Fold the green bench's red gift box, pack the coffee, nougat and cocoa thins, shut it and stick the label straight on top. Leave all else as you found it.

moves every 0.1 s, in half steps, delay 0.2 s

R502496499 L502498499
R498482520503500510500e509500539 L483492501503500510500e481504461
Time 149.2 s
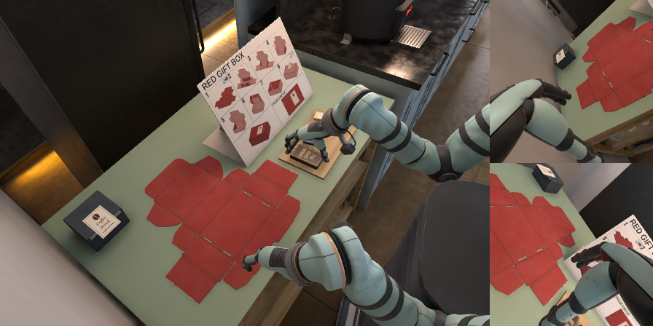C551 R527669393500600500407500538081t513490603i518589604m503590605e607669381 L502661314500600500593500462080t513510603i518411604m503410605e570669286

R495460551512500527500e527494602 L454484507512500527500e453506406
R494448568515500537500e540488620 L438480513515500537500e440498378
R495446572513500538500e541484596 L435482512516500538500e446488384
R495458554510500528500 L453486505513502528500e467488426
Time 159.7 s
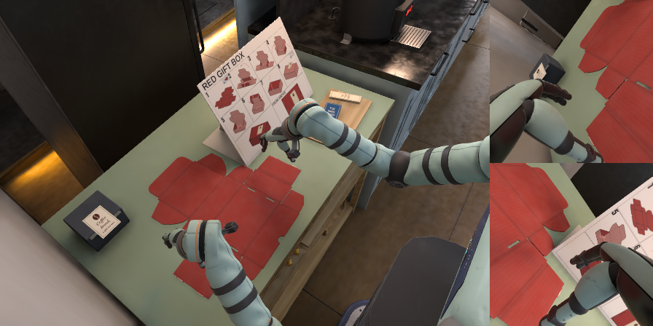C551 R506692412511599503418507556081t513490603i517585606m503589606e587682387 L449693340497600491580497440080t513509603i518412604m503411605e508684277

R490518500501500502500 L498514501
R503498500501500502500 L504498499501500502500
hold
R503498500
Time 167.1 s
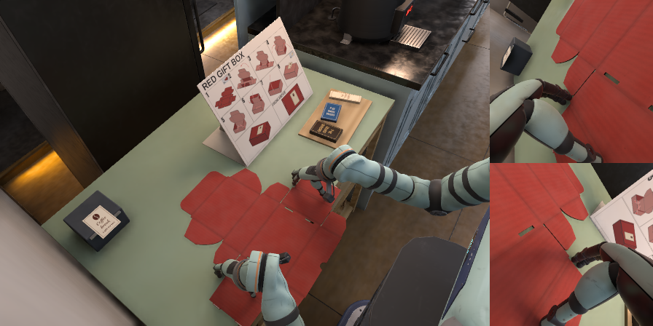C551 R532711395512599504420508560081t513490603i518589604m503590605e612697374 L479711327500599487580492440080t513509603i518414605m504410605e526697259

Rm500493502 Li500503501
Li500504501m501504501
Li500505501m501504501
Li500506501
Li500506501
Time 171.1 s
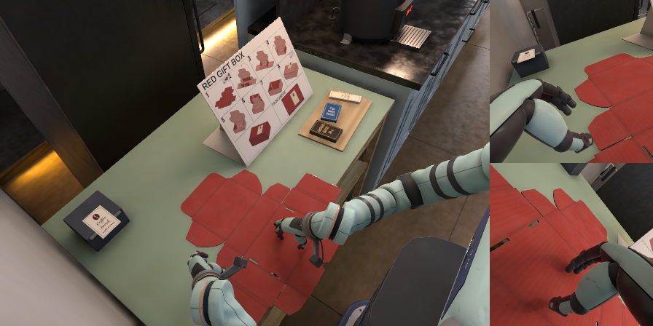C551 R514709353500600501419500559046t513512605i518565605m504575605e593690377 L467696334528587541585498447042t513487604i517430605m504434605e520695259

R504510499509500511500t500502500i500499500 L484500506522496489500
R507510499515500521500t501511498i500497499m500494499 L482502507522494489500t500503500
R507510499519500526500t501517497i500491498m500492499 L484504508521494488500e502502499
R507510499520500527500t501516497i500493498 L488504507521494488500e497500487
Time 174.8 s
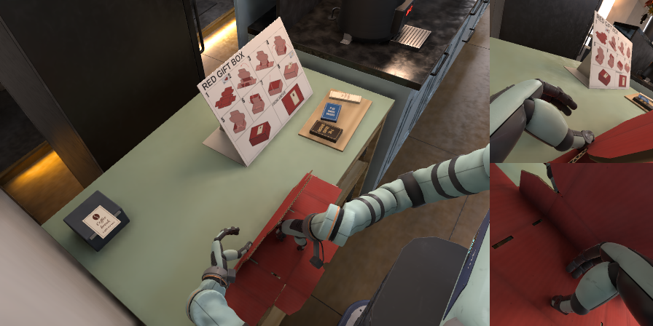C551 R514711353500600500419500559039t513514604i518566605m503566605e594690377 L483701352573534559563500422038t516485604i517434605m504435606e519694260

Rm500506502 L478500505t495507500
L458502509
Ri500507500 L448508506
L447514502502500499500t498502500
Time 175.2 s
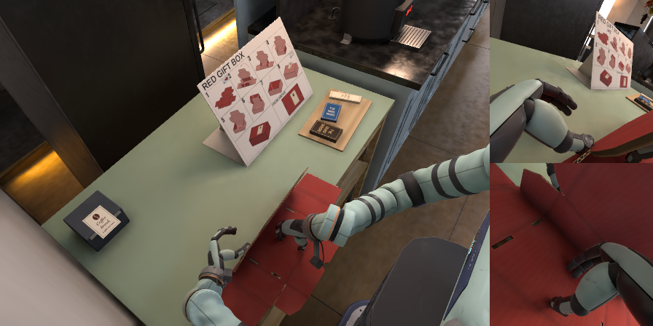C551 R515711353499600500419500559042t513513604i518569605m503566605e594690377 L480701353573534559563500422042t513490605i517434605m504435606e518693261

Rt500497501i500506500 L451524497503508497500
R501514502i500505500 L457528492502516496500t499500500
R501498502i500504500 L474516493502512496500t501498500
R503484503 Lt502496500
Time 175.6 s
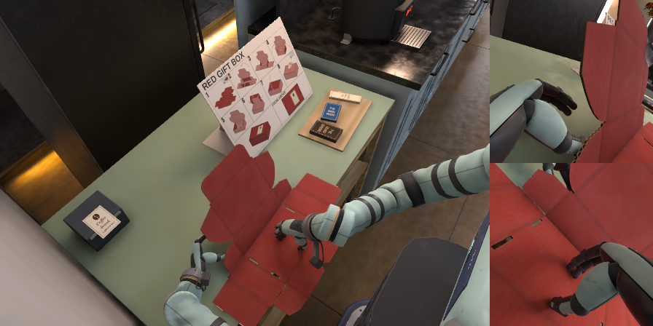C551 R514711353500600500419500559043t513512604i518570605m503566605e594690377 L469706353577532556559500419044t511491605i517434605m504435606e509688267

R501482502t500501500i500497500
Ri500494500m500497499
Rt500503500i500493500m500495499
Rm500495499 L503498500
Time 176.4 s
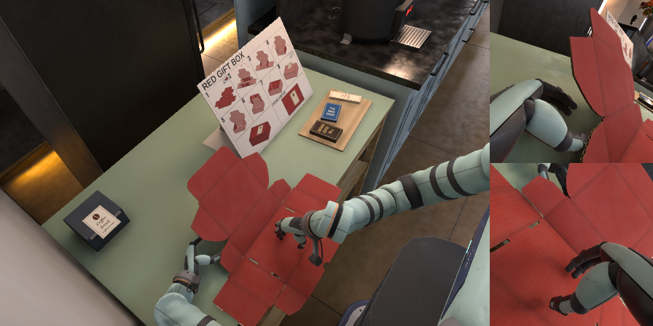C551 R514709353501600499419501558041t513513605i518566605m503566606e593691376 L466707352579530553556500417040t512488605i517434605m504435606e505684270

R507496528498434501500t500484500i500516500m500516500e521450604
R507496528497432500500e524444595
R507496528497432500500e524446579
R506496526498432501500
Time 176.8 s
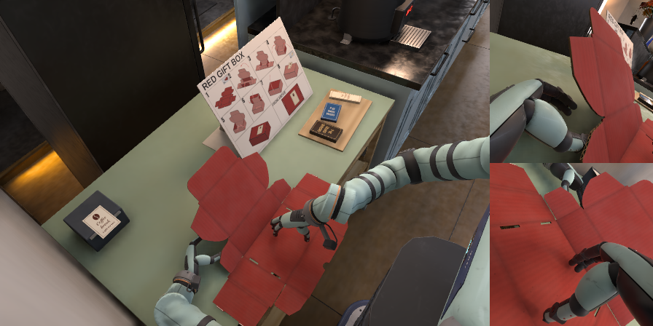C551 R515709357501600500404501529069t513499605i518581606m503580606e597684391 L466707352579530553556500417040t512488605i517434605m504435606e505684270

R506496526498432501500
R507496528498432501500
R506496529498432501500
R505496527498434501500e494464524
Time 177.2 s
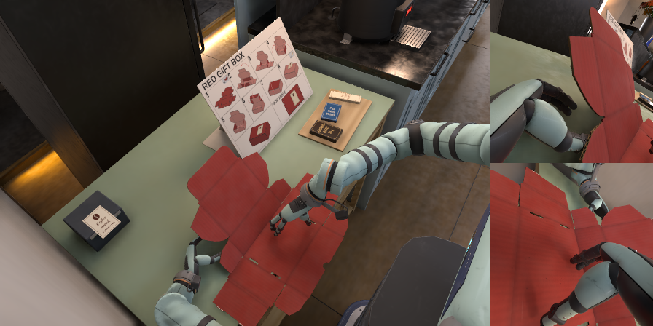C551 R516708364501600501404501471080t513493604i518586605m503585605e601673406 L467707352579531553556500417040t512488605i517434605m504435606e505684270

R505496527498434501500e486474514
R505496525499438498500e481480505
R504506515499462498500e485494497
R503518503e495506494
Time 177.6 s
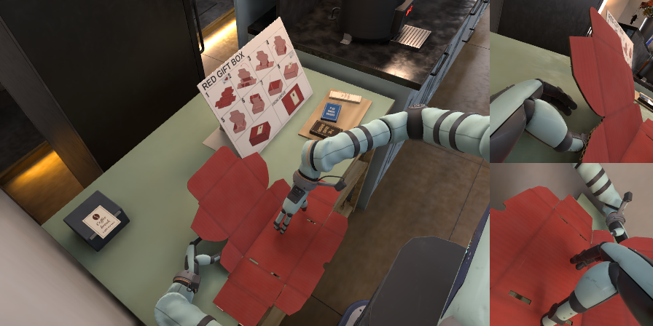C551 R517708370500600501430500428080t513493604i518586605m503585605e601665412 L467707352579531553556499417040t512488605i517434605m504435606e505684270

R502524499
R502520499
R503518500
hold
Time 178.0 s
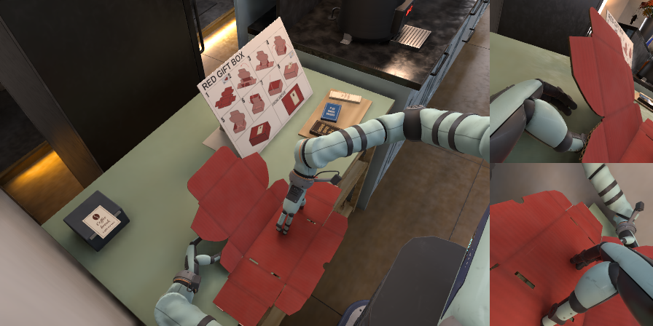C551 R517711371500600499439499421080t513493604i518586605m504585604e599665411 L467707352579531553556500417040t512488605i517434605m504435606e505684270

hold
Ri499500500m500501502 L512490490500512500500
L527484480501524502500
L536488478500524500500
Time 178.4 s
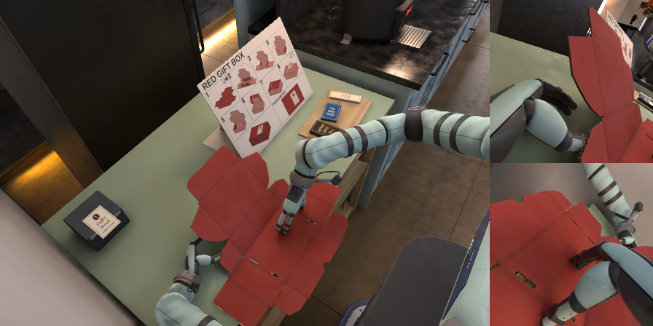C551 R517711371499600499439498421080t513492604i518586605m504585604e600666411 L467707352580531552555500416040t512487605i517434605m504435606e505684270

L536494478500518500500t501501500
Rm499502502 L536496478
Ri500499499 L535498476
Ri500499500 L533498480t501505501
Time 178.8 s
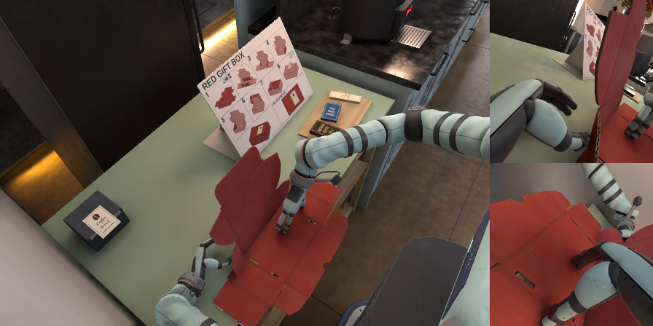C551 R517711371498600499439498421080t513492604i517586605m504585604e600666411 L475705346586531540542500409036t512484604i517434605m504435606e505684267

Rt500501500m499502502 L533500486t501505501
Ri500501500 L529500497499490498500t502505501
Rm499503502 L526498507499478498500
R503516500505500496500 L524496516502470499500e563534492
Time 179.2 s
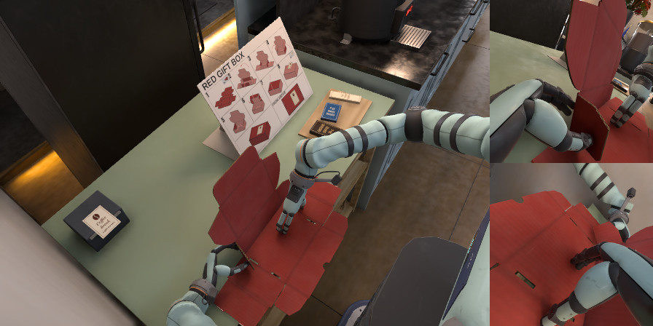C551 R517711371498600499439498421080t513493604i517585605m504585605e600666411 L482706343586531540543500410041t512488605i517433605m504435606e511689261

Rt500502501 L519496523502468499500t501500500
L511496517500478500500m500501499
Lt500493499i500505500m500503499
Rm498503502 Lt500493499
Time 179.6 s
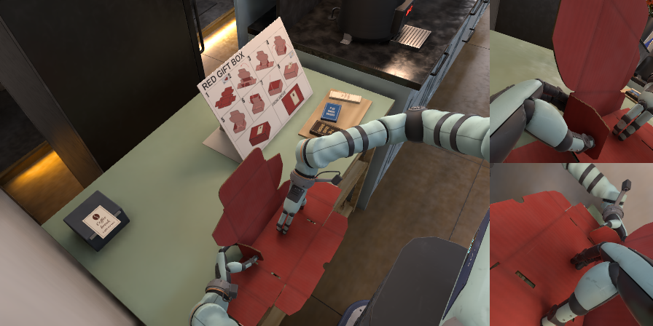C551 R517711371498600499439497421080t513493604i517586605m504585605e600666411 L486705346577531556559499419043t513490605i517433605m504435606e523696258

Lt500493499m500503500
Lt500494499i500506499m500503500
Rt499501500m498504501 Lt500494499i500507499m500504500
R502518499 Lt500496500i500506500m500503500
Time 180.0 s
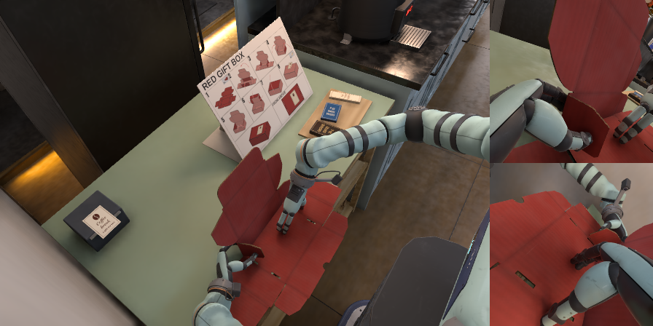C551 R517711371497600499439497421080t513493604i517586605m504585606e600666411 L486705347575531559562500422036t513485604i517434606m504438605e525697258

Lt500499500i500504500m500501500
Lt501501500i500502500
Lt501502500
Rm498504500 L500498503500496500500t501497500i500505499m500502500
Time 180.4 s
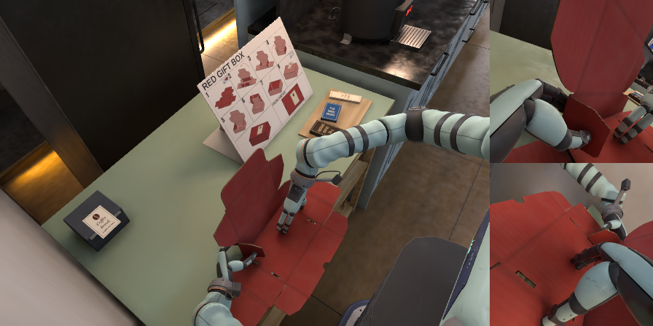C551 R517711371497600498439497421080t513493604i517586605m504585606e600666411 L486705347575531559562500422032t513483604i517436606m504440605e525697258

L500496510499486498500t501488498i500511498m500505499e511504491
L503494516499480496500m500504499e511504485
L506494516498488494500t501486497i500511498m500506499e506502495
Rt500502500 L507496515495496494500t501489498i500511498m500506499
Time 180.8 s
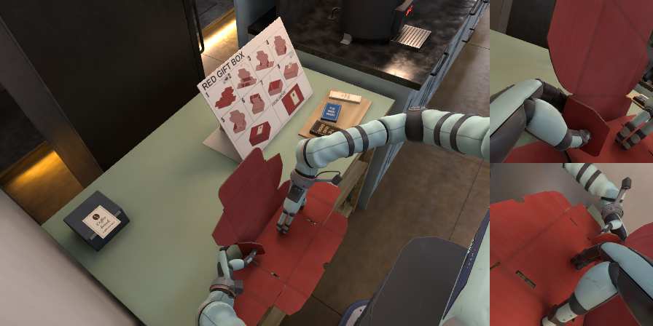C551 R517711371498600499439498421080t513493604i517586605m504585605e600666411 L486705349571531563567499426025t513479604i517441605m504442605e526697257

Rm498505501 L506498511496500495500t501490498i500511498
Rt500503500 L504498507496500495500t501491498i500511497m500505499
Lt501491497i500510497m500505499
Rt500504500 L501498502499500496500t502491497i500509497m500505499
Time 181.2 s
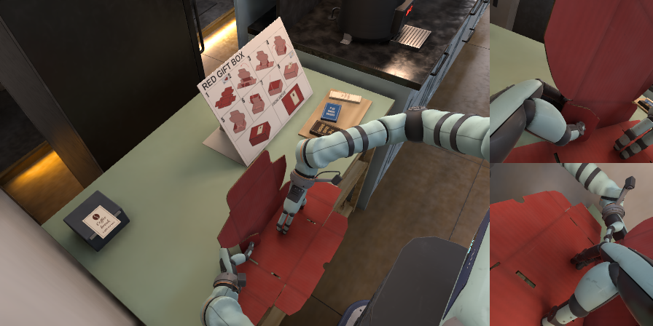C551 R517711371498600499439498421080t513493604i517586605m504585605e600666411 L487705351570530565570494429007t513469602i517450603m504448603e526697257

Lt502489496i500510497m500505499
Rt500505501 Lt502488496i500510497m500505499
Lt502486495i500511496m500506498
Lt502484494i500513496m500507498
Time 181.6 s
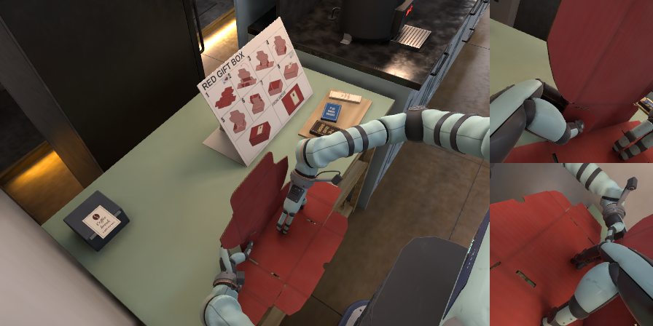C551 R517711371498600499439498421080t513494603i517586605m504586605e600666411 L487705351570529565570491429002t513467602i517452603m504452603e525697257

Rt501505501 Lt503483493i500514495m500508497
Lt503482492i499514494
Rt501504500
Li499512494
Lt503482493i501512495
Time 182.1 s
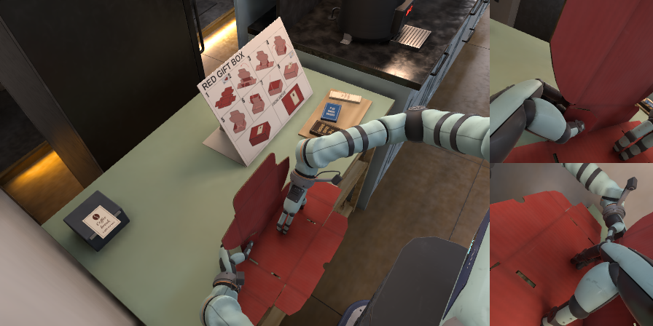C551 R517711371498600499439498421079t513494604i517586605m504586605e600666411 L486705351570529565570491429001t513468603i518454604m503453604e525697257

hold
Rt500503501
Lt503484493i500511495
Lt503485494i500510496
Lt502488495i500509496m501506497
Lt501494498i500504499m500503499
L503500500t500501500i501500500m499500500
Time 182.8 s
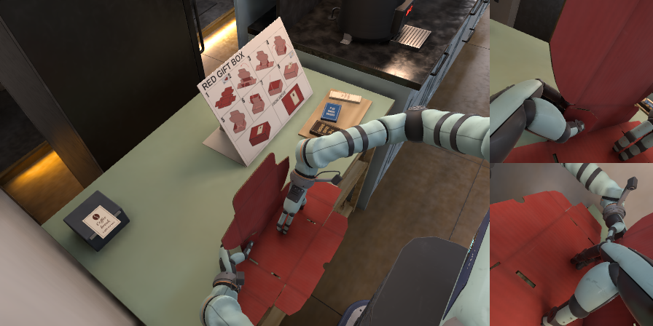C551 R517711371498600499439498421078t513495604i517586605m504585605e600666411 L486704351570529565570491429002t513468603i516453604m503453604e525697257

Li500499500m500499500
Lt500502500i500498500m500498500
Lt500502500i499498500m500498500
Lt500504500i500497500m500496500
Lt500512500i500489500m500490500
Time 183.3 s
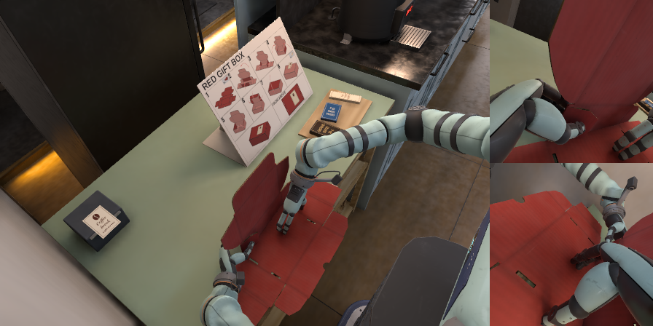C551 R517711371498600499439498421078t513495604i517586605m503586605e600666411 L487704351570529565570491429007t512470603i516451604m503451604e525697257

Lt501519500i501481500m500486500
Lt501519500i502481500m501485500
Lt500510500i502485499m501492500
Lt500501501m501497501
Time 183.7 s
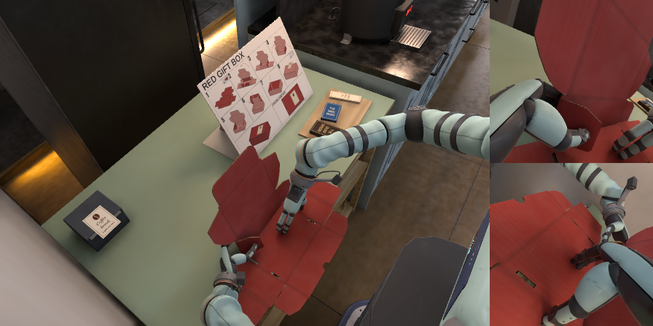C551 R517711371498600499439498421078t513495604i517586605m503586605e600666411 L487705351570529565570491429033t513484604i517436605m503439604e526697257

Lt500497501i501501501
Lt500493500i500506501m500501500
Lt500492500i499508501
L495498497499500498500t500493499i499507500m500502499
